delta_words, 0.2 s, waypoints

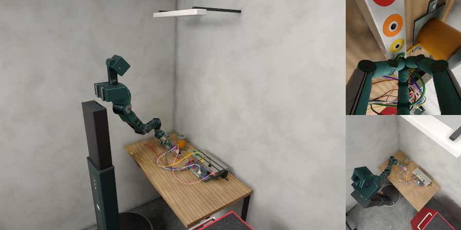R -27 1028 1839, 71 69 -16, 67 -72 -15, 4, tips 0 -7 147, 10 6 150, -11 6 150. Base. Camera 1940, 1 37 93, 100 -2 0

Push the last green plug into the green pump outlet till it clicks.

R near 1 tipaway 0 open 25t500485505i511506503m490506503 B500500500
